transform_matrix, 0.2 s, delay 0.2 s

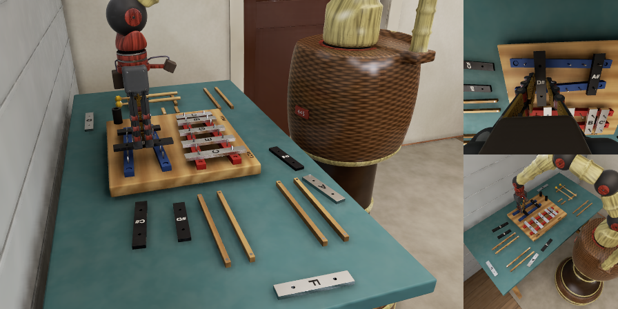R 702 10 91, 0 0 -100, -25 -97 0, 24. Base. Camera 968 864 488, -46 -76 -46, -85 52 -1
matrix: 0.969 -0.249 -0.004 0.702 -0.249 -0.969 -0.001 0.010 -0.003 0.002 -1.000 0.091; gripper: 0.024
base: 0.000 0.000 0.000

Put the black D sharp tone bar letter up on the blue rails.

matrix: 0.969 -0.249 -0.003 0.701 -0.249 -0.969 -0.001 0.010 -0.002 0.002 -1.000 0.081; gripper: 0.015
